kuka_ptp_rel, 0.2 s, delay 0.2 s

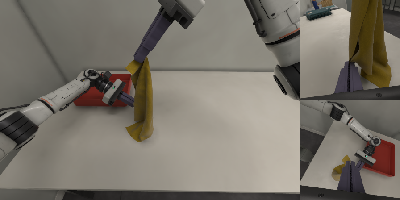R joints 91 16 -48 83 -81 100 -29, 462 28 1160, 0 57 -82, 98 15 10, 2. L joints 63 26 -63 53 -57 82 -90, 534 46 871, -23 -84 -50, -97 26 0, 3. Torso joints 331. Base. Head 0 45. Camera 151 0 1303, 71 0 -71, 0 -100 0

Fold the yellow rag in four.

R: GRIP(5.0)
L: GRIP(0.0)
